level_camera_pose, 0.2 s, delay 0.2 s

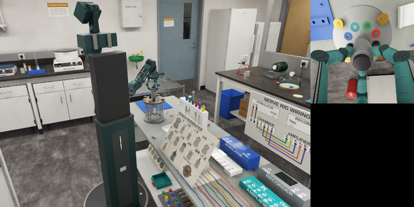R -24 590 1754, 1 100 1, -23 2 -97, 36, tips 0 -27 151, 22 13 151, -23 13 150. Base. Camera 875, -1 38 92, 100 2 0
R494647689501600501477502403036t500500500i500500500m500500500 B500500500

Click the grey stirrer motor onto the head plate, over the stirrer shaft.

R494646689500600501477500403021t500534481i462478472m538477471
